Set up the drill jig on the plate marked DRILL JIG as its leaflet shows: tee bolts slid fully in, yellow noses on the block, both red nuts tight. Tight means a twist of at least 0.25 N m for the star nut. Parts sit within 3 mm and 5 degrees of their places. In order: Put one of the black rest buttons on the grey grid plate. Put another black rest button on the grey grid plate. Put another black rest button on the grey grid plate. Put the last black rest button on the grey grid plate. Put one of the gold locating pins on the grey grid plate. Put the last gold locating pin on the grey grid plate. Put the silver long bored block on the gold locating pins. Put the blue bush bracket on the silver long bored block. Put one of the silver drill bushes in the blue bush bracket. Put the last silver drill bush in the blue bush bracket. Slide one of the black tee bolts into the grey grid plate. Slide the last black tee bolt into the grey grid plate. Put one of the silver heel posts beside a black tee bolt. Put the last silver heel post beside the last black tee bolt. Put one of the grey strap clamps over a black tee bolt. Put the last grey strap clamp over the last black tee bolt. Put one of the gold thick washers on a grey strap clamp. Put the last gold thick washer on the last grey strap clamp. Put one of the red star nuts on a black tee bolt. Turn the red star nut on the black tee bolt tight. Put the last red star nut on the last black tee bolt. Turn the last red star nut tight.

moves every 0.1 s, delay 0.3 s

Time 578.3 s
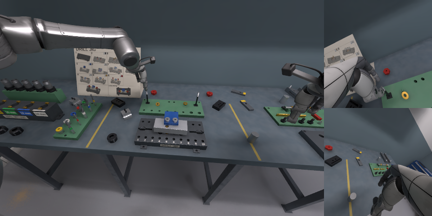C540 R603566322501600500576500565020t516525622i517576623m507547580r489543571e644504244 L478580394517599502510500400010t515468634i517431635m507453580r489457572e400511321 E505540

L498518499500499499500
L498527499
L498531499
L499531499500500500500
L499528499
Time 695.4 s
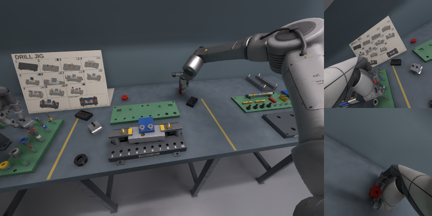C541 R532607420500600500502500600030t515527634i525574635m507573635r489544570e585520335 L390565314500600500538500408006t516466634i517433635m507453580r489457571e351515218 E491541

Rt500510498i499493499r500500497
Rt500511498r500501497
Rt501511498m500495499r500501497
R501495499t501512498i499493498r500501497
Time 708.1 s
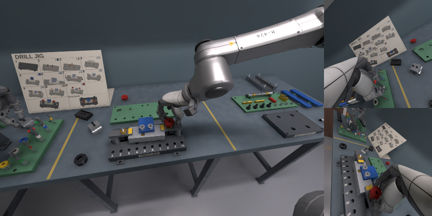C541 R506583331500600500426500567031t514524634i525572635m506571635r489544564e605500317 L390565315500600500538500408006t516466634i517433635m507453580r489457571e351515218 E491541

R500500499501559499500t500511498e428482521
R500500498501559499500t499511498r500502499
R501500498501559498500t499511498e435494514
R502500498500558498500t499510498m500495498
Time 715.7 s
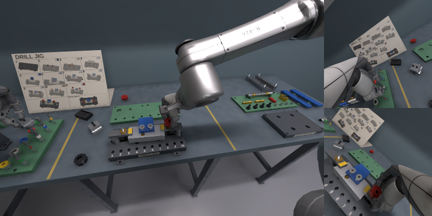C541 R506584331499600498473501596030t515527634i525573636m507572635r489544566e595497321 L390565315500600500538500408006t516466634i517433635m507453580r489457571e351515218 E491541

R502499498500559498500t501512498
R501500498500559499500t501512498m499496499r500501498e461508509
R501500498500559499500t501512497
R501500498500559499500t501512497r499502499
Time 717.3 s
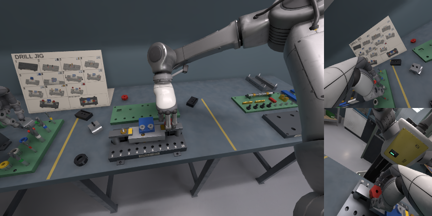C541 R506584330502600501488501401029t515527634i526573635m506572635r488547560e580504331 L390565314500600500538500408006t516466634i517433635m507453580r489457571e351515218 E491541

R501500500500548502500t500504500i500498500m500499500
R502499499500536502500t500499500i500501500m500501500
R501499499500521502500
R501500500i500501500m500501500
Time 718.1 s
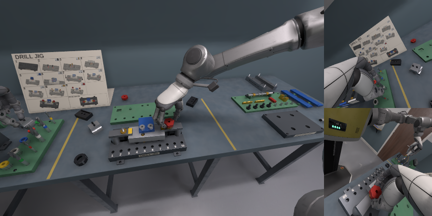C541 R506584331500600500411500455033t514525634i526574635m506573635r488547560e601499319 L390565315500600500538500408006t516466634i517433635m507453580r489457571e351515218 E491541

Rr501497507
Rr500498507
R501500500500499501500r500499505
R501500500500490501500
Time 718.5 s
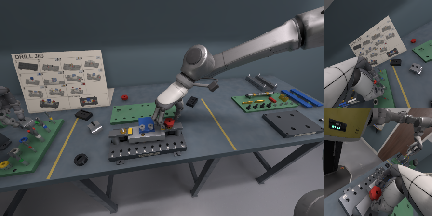C541 R506584330501600500411501455046t513519634i526582635m506581635r489544566e601499319 L390565314500600500538500408006t516466634i517433635m507453580r489457571e351515218 E491541

R501500499500477501500r500500502
R501500499500461500500e474510521
R500500499500449500500
R499499498500443500500
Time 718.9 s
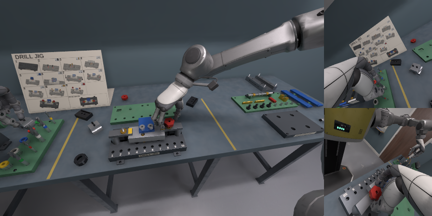C541 R506584331500600500419500441047t513519634i526582635m506582635r489543571e599502322 L390565315500600500538500408006t516466634i517433635m507453580r489457571e351515218 E491541

R500500498500441499500e448506522
R501499498500441499500
R501499498500442499500
R501500498500442499500e453497507
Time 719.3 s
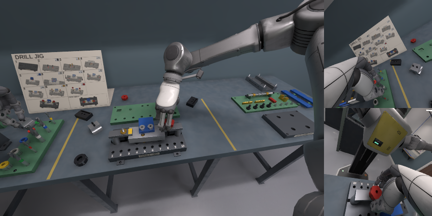C541 R506584330499600500475499403047t513519634i526582635m506582635r489543571e587505329 L390565314500600500538500408006t516466634i517433635m507453580r489457571e351515218 E491541

R502500499501441499500
R501499499501441499500
R502499499501442498500e470491498
R502499499502441499500
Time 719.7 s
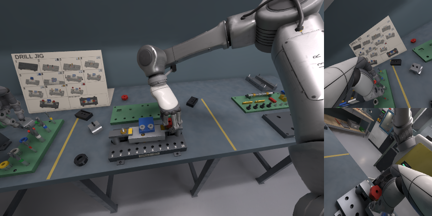C541 R506584330499600499556500417047t513519634i526582635m506582635r489543571e568505334 L390565314500600500538500408006t516466634i517433635m507453580r489457571e351515218 E491541

R501498499502441500500e483478489
R501499500501442499500e489472485
R502499500501441499500
R502499500501441500500e513484490
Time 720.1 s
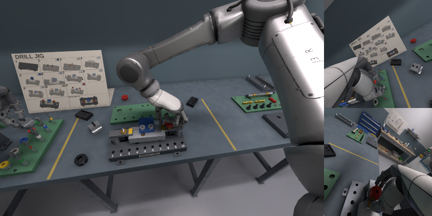C541 R507584330499600499600501499047t513519634i526582635m506582635r489544571e556499332 L390565314500600500538500408006t516466634i517433635m507453580r489457571e351515218 E491541

R502499500501441500500
R501498499501442500500
R501499499500442501500
R501499500500441501500
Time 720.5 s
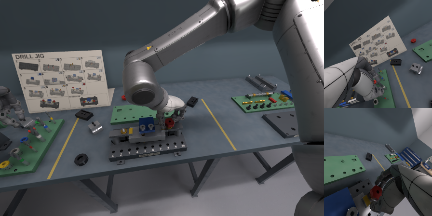C541 R507585331500600499574500568047t513519634i526582635m506582635r489544571e559493328 L390565315500600500538500408006t516466634i517433635m507453580r489457571e351515218 E491541

R501499500501441501500
R501499499501441501500
R501498499500442501500t500502500i500499500
R501498499500451502500t501506500i500495500m500496501e553518480
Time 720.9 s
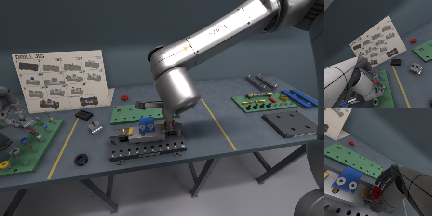C541 R506585331501600500487500599047t513519634i526582635m506582635r489544571e584494324 L390565315500600500538500408006t516466634i517433635m507453580r489457571e351515218 E491541

R501498500500464503500
R500499500500480502500t501506500i500495500m500495500
Rt501505500i500495500m500494500
Rt500500499i500495500m500494500
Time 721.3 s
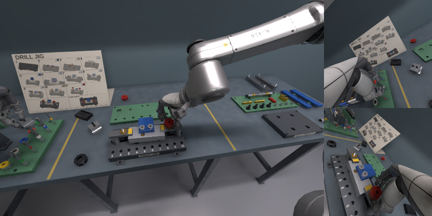C541 R506584331501600501426500567040t514523634i526578635m506579636r489544571e605500317 L390565315500600500538500408006t516466634i517433635m507453580r489457571e351515218 E491541

Rt500499500i500495500m500495500
Ri499500500m500494500
Ri500501500m501494500
Rm501498500
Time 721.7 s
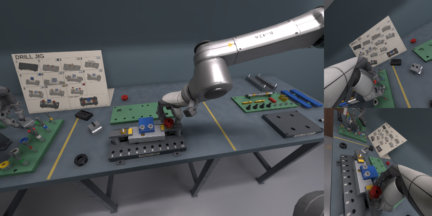C541 R506584331500600501422500563033t514525634i526574636m506573636r489543571e607502316 L390565315500600500538500408006t516466634i517433635m507453580r489457571e351515218 E491541

Rt501507499i500496500m500499499r500500499
R501499498500502500500t501510498i500495499m500498498r500500497
R501499498499512500500t501509498
R501499498499524500500t501507499i499496499m500496499r500500497
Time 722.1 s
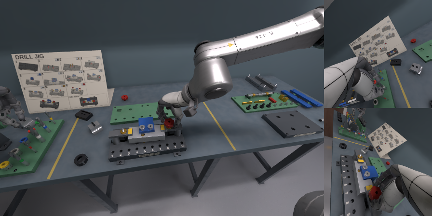C541 R506584331500600501422500563033t514523635i526574636m507570636r489544571e607502316 L390565315500600500538500408006t516466634i517433635m507453580r489457571e351515218 E491541

R501499498500540500500t501507499i499495499m499495499r500500497
R501499498500552500500t501508499i499494499r500500497e444480518
R500499498501558500500t501510498m500494498r500500497
R500499498501559499500t501512498i499494499r500501497e427485518
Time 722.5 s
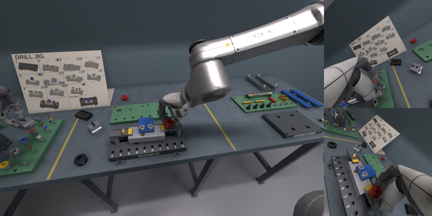C541 R506584331500600499447501585030t514526634i526572635m507570636r489544567e599498319 L390565315500600500538500408006t516466634i517433635m507453580r489457571e351515218 E491541

R501499498501559498500t501513497i499493498r500501497
R501499498500559498500t501512497r500501497
R501499498500559499500t501512497e451504510
R501499498500558499500t501512498r500501498
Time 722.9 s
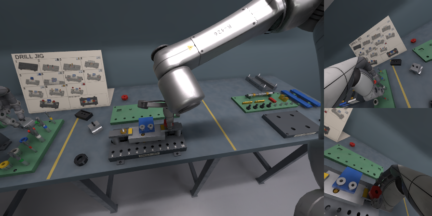C541 R507584331498600500529501596029t515526634i526572636m507569635r489544563e573492326 L390565315500600500538500408006t516466634i517433635m507453580r489457571e351515218 E491541

R500499498500558499500t501512498
R500499498500559499500t501512498r500502499e482514508
R501499499500559499500t501512498
R501499499499559500500t501512497
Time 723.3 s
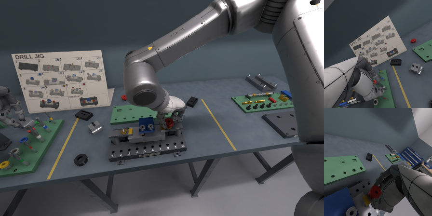C541 R507584330499600500586501551029t514526634i526571635m507569635r489545561e560494329 L390565314500600500538500408006t516466634i517433635m507453580r489457571e351515218 E491541

R501499499499559500500e511514507
R501499499500558500500
R500499499500559501500
R501499500500559501500e533508501
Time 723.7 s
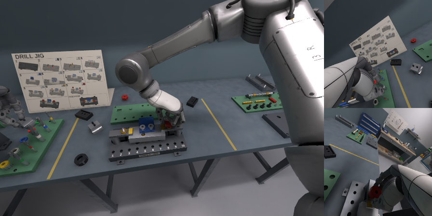C541 R507584330501600501591500458029t514526634i526571635m507569635r489547560e558501333 L390565314500600500538500408006t516466634i517433635m507453580r489457571e351515218 E491541

R502499500499559501500
R501499500500559501500
R501499500500559501500e547501489
R501499500499559501500
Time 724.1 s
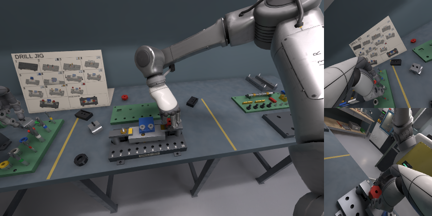C541 R506584330501600501529500404028t514526634i526571635m507569635r489547560e570504333 L390565314500600500538500408006t516466634i517433635m507453580r489457571e351515218 E491541

R502499500500559502500
R502499500500558502500t501509498i499495499m499496498e545491475
R502498499500547502500t500503500i500498500m500499500
R501498499500535501500t500499500i500501500m500501500
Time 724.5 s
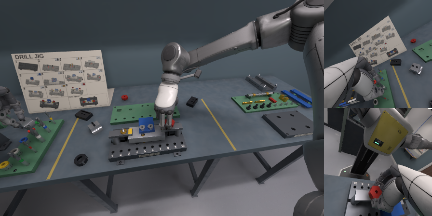C541 R506585330502600500446501416028t514526634i526571635m507569635r489547560e590503327 L390565314500600500538500408006t516466634i517433635m507453580r489457571e351515218 E491541

R501499499500519501500
Ri500501500m500501500
R501499500500501501500t500499500i500502500m500502500
Rt500498500i500503500m500503500
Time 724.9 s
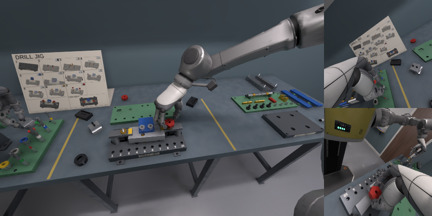C541 R506584330501600500412501452031t514524634i526572636m507570635r489547560e598499320 L390565314500600500538500408006t516466634i517433635m507453580r489457571e351515218 E491541

R501499499t499494500i500507500m500508500r500499503
Rt499494500i500508500m500511500r500497506
Rt499496500r500497507
R501499500500491501500t500499500i499503500m500504500r500498507
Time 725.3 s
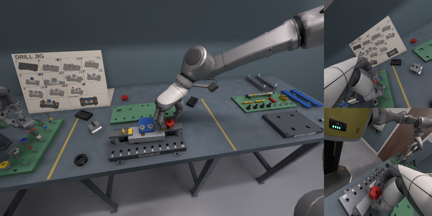C541 R506584330500600499411500454037t514522634i526576635m507574635r489547561e600499319 L390565314500600500538500408006t516466634i517433635m507453580r489457571e351515218 E491541

R501499500501478501500t500501500
R501500500501463501500r500500503
R501500499500450500500
R501500499500443499500r500500501e452510526
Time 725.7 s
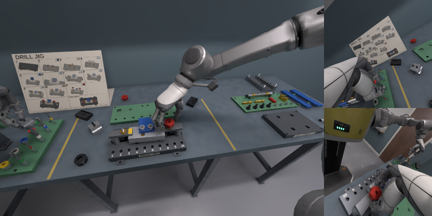C541 R506584331500600500419500441048t513518634i526582635m507582636r489543570e598501321 L390565315500600500538500408006t516466634i517433635m507453580r489457571e351515218 E491541

R500499498500442499500
R500499498500441499500e447502517
R501499498500441499500
R501499498500441499500
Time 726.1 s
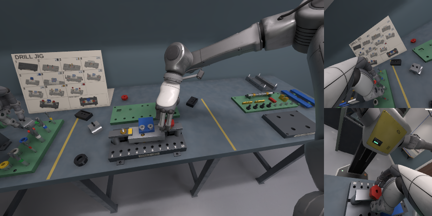C541 R506584330499600500483500401047t513519634i525582636m507582636r489543571e583505330 L390565314500600500538500408006t516466634i517433635m507453580r489457571e351515218 E491541

R502500499501441499500e457495504
R502500499501442499500
R502499499501442498500
R502499499501442499500e478489495
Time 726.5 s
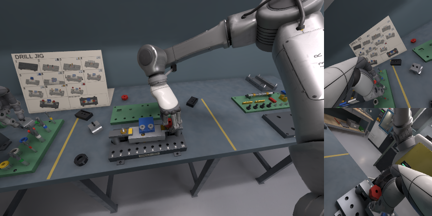C541 R506584330498600499555500417047t513519634i525582636m507582636r489543571e569505334 L390565314500600500538500408006t516466634i517433635m507453580r489457571e351515218 E491541

R501499499501442499500
R502498499501441499500
R502498500501441500500e503485491
R502499500501441500500
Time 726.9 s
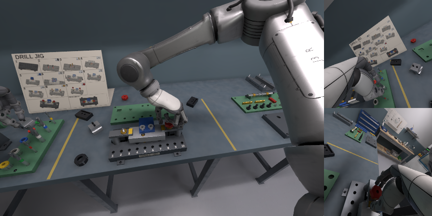C541 R507584330499600498599500486047t513519634i525582636m507582636r489543571e558501333 L390565314500600500538500408006t516466634i517433635m507453580r489457571e351515218 E491541

R501499500501441500500
R501499500501442501500e534492492
R501499500501442501500
R501499499501441501500
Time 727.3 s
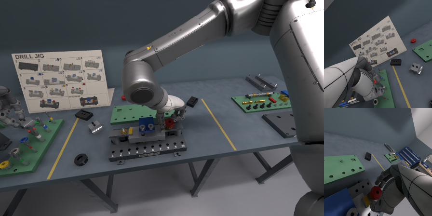C541 R507584331501600499567500574047t513519634i525582636m507582636r489543571e562495329 L390565315500600500538500408006t516466634i517433635m507453580r489457571e351515218 E491541

R501499499500441501500e566508484
R502499499500441501500
R501498499500442501500t500502500i500499500m500499500
R501498499501451502500t501505500i500495500m500495500e553518481
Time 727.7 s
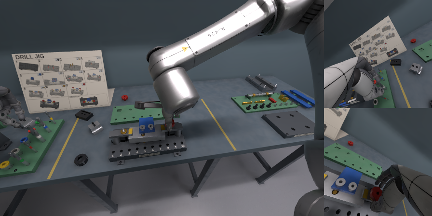C541 R506585331501600499489501599047t513519634i525582636m507582636r489543571e584495325 L390565315500600500538500408006t516466634i517433635m507453580r489457571e351515218 E491541

R501498500500463502500t501505500m500495500
R501499500500478502500t501505500i500495500m500495500
Rt501504500i500495500m500495500
Rt500499500i500495500m500495500
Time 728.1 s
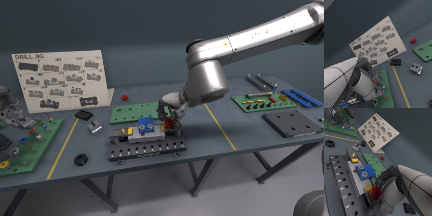C541 R506584331502600501427501568040t514522634i525578636m507578636r489543571e605501318 L390565315500600500538500408006t516466634i517433635m507453580r489457571e351515218 E491541

Ri500495500m500495500
Ri500499500m500495500
Ri500501500m500495500
Rm500497500
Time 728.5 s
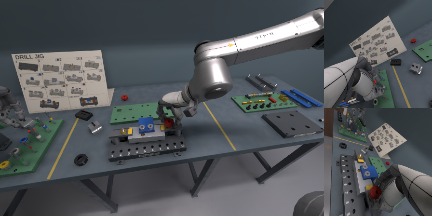C541 R506584331500600501422500563034t514523634i525574636m507573636r489543571e607503317 L390565315500600500538500408006t516466634i517433635m507453580r489457571e351515218 E491541

Rt501507499i500496499m500498499
Rt501511498i500493499m500497498r500500497
R501500498t501514497i499492498m500495497
Rt501511498i499495499r500500497
Rt500508499i499496499m499496499r500500497
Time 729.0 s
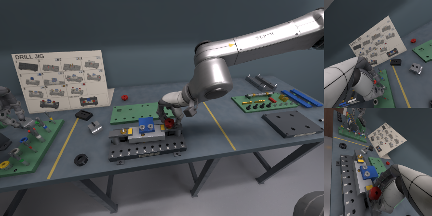C541 R506584331500600501422499563032t514523634i526572635m507571636r489544570e607503317 L390565315500600500538500408006t516466634i517433635m507453580r489457571e351515218 E491541

R501500499t500508499r500500497
Rt500508499r500500497
R501500499500504500500t500508498r500501497
R501500499499515500500t500508498r500501497
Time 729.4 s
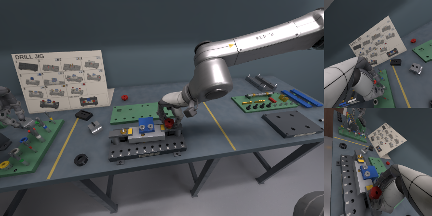C541 R506584331500600501422499563031t514524634i525571635m506570635r489544566e607503317 L390565315500600500538500408006t516466634i517433635m507453580r489457571e351515218 E491541

R501501498499529500500t500510498m500495498r500501497
R501500498500544500500t500511498i499495499r500501498e456483516
R501500499500554499500t500512498i499494499m500494498r500501498
R500500499500558499500t500512498r500501499e429483521
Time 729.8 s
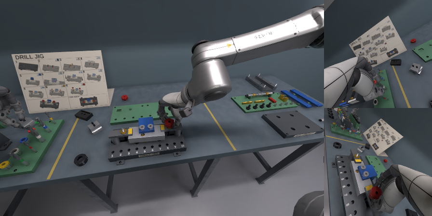C541 R506585331500600499437500578031t514524634i525571635m506570635r489545562e603501318 L390565315500600500538500408006t516466634i517433635m507453580r489457571e351515218 E491541

R500500498501559499500t500512498r500501499
R501500498501559498500t500512498e433495515
R501500497500559498500t500511498
R501500497500558499500t500511498e455507510
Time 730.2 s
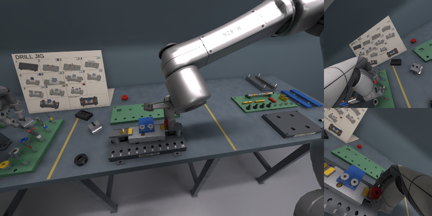C541 R506584331499600499503501600031t514524634i525571636m506570635r489546561e585495324 L390565315500600500538500408006t516466634i517433635m507453580r489457571e351515218 E491541

R501500498500559499500t500511498
R501500498500559499500t500511498e476513508
R500501498500559499500t500511498
R500500498499559500500t500511498
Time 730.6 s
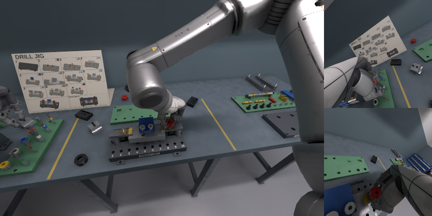C541 R507584330499600500584501554031t514524634i525571636m506570635r489546560e559496330 L390565315500600500538500408006t516466634i517433635m507453580r489457571e351515218 E491541

R500500499499559501500t499511498e505515508
R500501499500558501500t499511498i499494498
R500500499500558500500t499511498
R500500500499559501500t499511498e528511503
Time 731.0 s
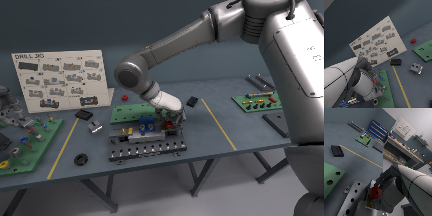C541 R507584330500600500596500472031t514524634i525571636m506570635r489546560e557501333 L390565314500600500538500408006t516466634i517433635m507453580r489457571e351515218 E491541

R500500501500559501500t499511498
R501500500500559501500t499511498
R501500500500559501500t499511498e546504492
R501500501500559502500t499511498
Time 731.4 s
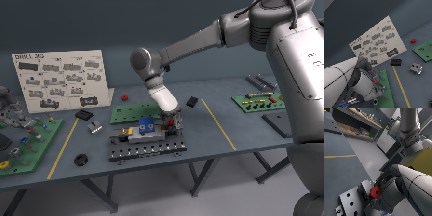C541 R506585330501600501552500414031t514524634i526571635m506570635r489546560e564505334 L390565314500600500538500408006t516466634i517433635m507453580r489457571e351515218 E491541

R501500501500559502500t499511498e549497482
R502500500500559502500t499511498
R502500500500555501500t499507499i500496499m500497499
R502500500500544502500t500501500i500499500m500499500
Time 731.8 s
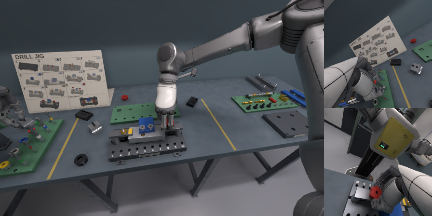C541 R506585330501600501459501409031t514524634i526571635m506570635r489546560e587504329 L390565314500600500538500408006t516466634i517433635m507453580r489457571e351515218 E491541

R502500500500530502500t500499500i500501500m500501500
R502500500500515501500
R501500500t500499500i500502500m500501500
Rt500499500
